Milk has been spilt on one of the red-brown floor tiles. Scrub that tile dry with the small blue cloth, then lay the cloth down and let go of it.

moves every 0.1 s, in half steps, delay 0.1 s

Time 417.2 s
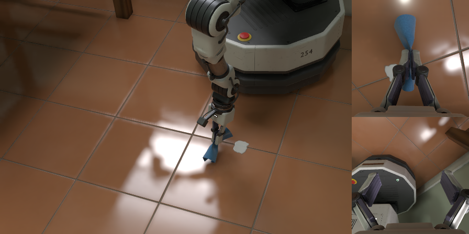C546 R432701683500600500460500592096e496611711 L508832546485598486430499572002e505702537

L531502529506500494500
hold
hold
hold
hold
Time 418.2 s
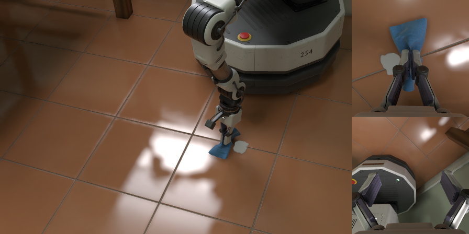C546 R432701683500600500460500592096e496611711 L513841550489599489430500571002e502711540

L503526497
L513514493
L526506484
L550504463
L569504448
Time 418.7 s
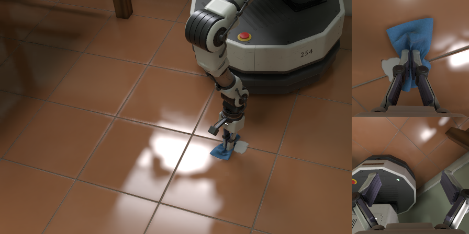C546 R432701683500600500460500592096e496611711 L516846548488599489430500572002e503718540

L570504452499498499500
L556504469
L525504501
L497504531
L468504562500500500500
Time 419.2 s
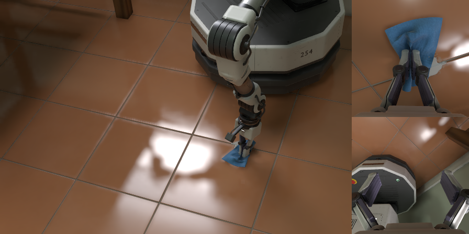C546 R432701683500600500460500592096e496611711 L528846542489599488430501571002e517718529

L452504577
L456504573503502503500
L472504557
L504504527
L533504496
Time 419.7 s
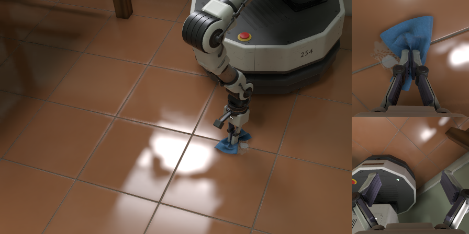C546 R432701683500600500460500592096e496611711 L519846556488599488430500572002e501721543

L562504466500498500500
L573504449
L569504450
L553504466499500499500
L523504498
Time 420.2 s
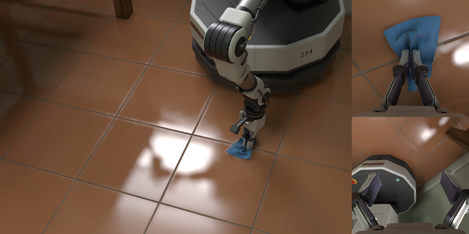C546 R432701683500600500460500592096e496611711 L533846548488599488430500571002e515722532

L490504527
L457504550
L437504561503500500500
L434504552
L448502536
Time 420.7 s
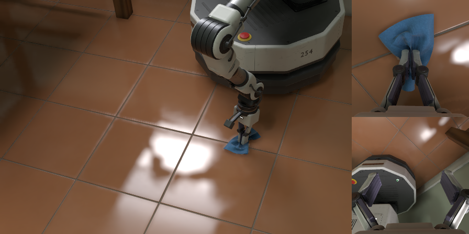C546 R432701683500600500460500592096e496611711 L526846556489599488430501571002e507723538

L477502502
L506504472
L534504440
L548504423497500500500
L545504426
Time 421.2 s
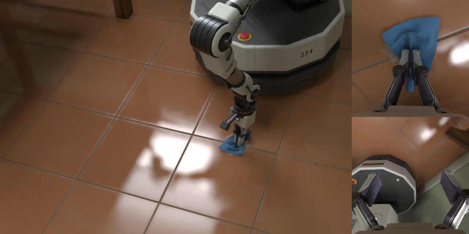C546 R432701683500600500460500592096e496611711 L526846552488599489430500571002e506721538

L528502443
L499504473
L469504505
L439502531499500501500
L424502548
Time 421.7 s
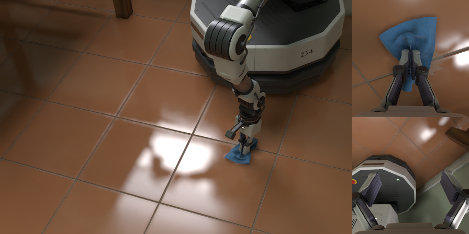C546 R432701683500600500460500592096e496611711 L527846545489599488430501571002e515719531

L428502547503502503500
L446502533
L477502502
L508502473
L537502443499498501500
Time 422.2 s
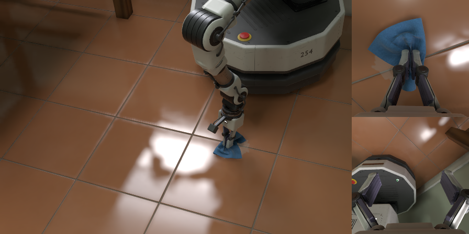C546 R432701683500600500460500592096e496611711 L516846550488599489430499572002e503718540

L555502430
L558502439
L545502460497500497500
L519502493
L491502525499500499500
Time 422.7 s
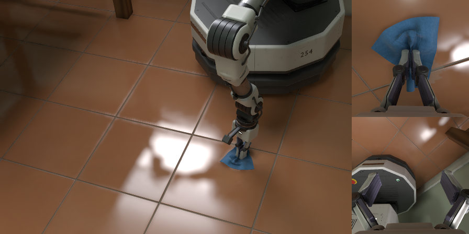C546 R432701683500600500460500592096e496611711 L526846539488599488430500571002e517717529

L465502559
L450502575501500501500
L455502571
L471502556
L501502524
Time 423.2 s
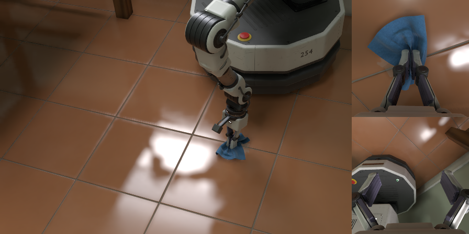C546 R432701683500600500460500592096e496611711 L517846553489599488430501571002e501719543

L531502495
L560502467
L576502452499500499500
L573502455
L557502470
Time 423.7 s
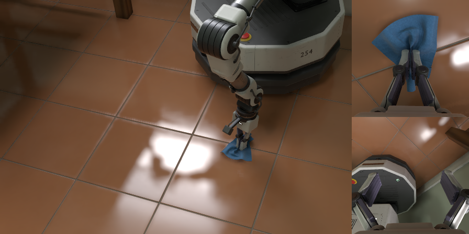C546 R432701683500600500460500592096e496611711 L528846548488599488430500571002e511720534

L525502501
L494502531
L465502559
L449502571501500501500
L450502570
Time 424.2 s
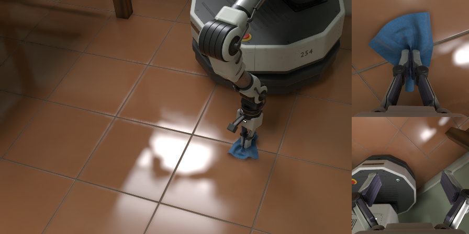C546 R432701683500600500460500592096e496611711 L527846554489599488430501571002e507722538

L462500553
L470484535
L470464521
L464444515
L459438515
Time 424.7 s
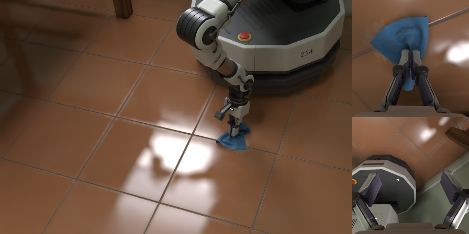C546 R432701683500600500460500592096e496611711 L520842563488599488430500571002e497720547

L459444515
L464458512
L477476508
hold
hold
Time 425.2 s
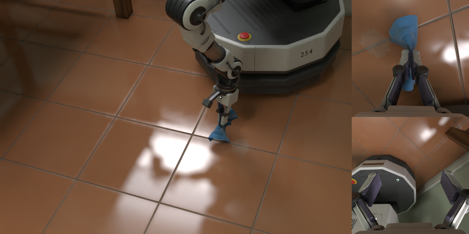C546 R432701683500600500460500592096e496611711 L511831565488599488430500571002e491707552

hold
hold
hold
hold
hold
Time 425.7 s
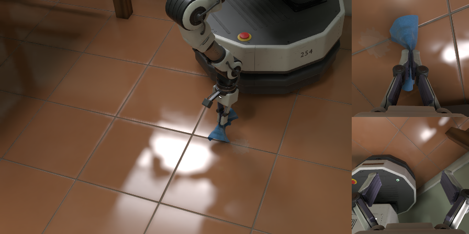C546 R432701683500600500460500592096e496611711 L511831565488599488430500571002e491707552

hold
hold
hold
hold
hold
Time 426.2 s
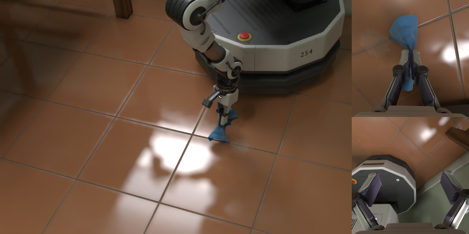C546 R432701683500600500460500592096e496611711 L511831565488599488430500571002e491707552

hold
L486498483499500501500
L470496460496500504500
L453496437493500507500
L442496422491500508500
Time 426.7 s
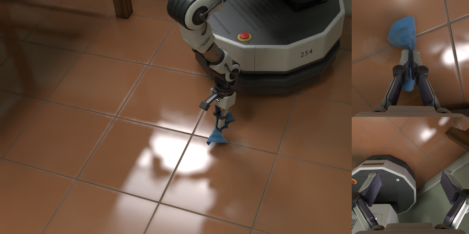C546 R432701683500600500460500592096e496611711 L508831560486598487430500571002e493705550

L435496415491500508500
L437496414491500508500
L435496412491500508500
L434498411493500510500
L434500411493500510500
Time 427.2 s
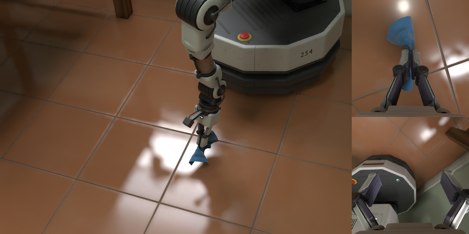C546 R432701683500600500460500592096e496611711 L490831537479596480430499571002e500700542

L437504414491502508500
L437508414490500510500
L437514417490500510500
L438526418490500507500
L444538427490500507500
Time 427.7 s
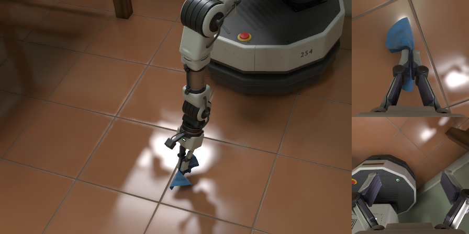C546 R432701683500600500460500592096e496611711 L476833517473593475430499572002e501704540

L460546450490498507500
L478548471491498508500
L492538489
L499524499
L500510503
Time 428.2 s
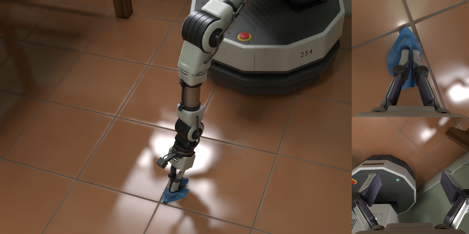C546 R432701683500600500460500592096e496611711 L468844507469590469429500571002e501720543

hold
hold
hold
L501498501499500499540
L501494501499500499540
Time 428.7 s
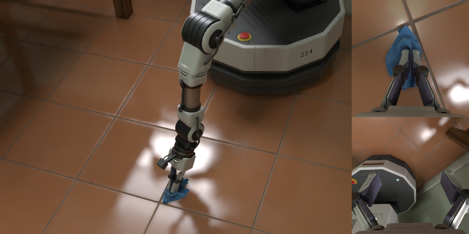C546 R432701683500600500460500592096e496611711 L468845508469590469430500571002e501721543

L500476503500500500540
L501452504500500500540
L505424511501502501527
L511410523501502501526
L518408536
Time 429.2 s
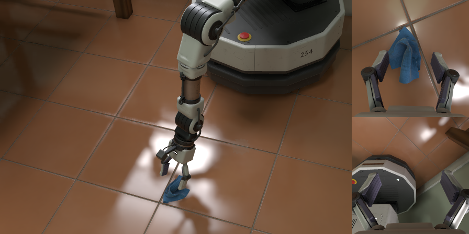C546 R432701683500600500460500592096e496611711 L469834509468590469430500571074e501712541

L523416544501500501515
L525434546
L520452539501502501500
L514474523
L505490509
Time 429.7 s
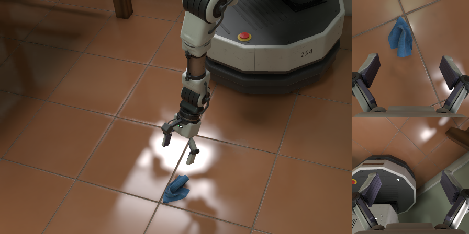C546 R432701683500600500460500592096e496611711 L474818519467589470431499572096e504692538

hold
hold
hold
hold
hold
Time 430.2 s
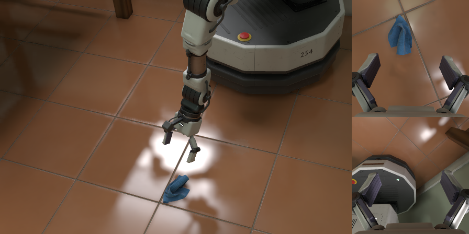C546 R432701683500600500460500592096e496611711 L475817520467590470431498572096e504691538

hold
hold
hold
hold
hold
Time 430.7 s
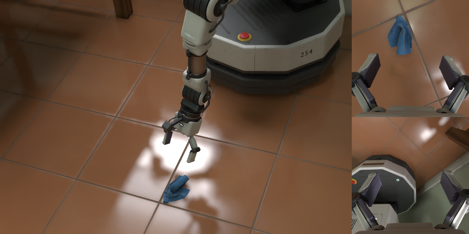C546 R432701683500600500460500592096e496611711 L475817520467590470431498572096e504691538

hold
hold
hold
hold
hold
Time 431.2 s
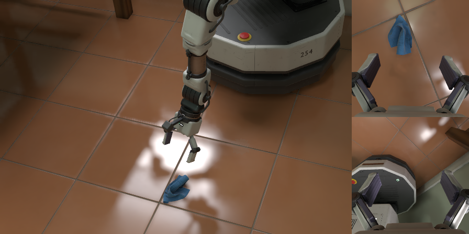C546 R432701683500600500460500592096e496611711 L475817520467590470431498572096e504691538

done
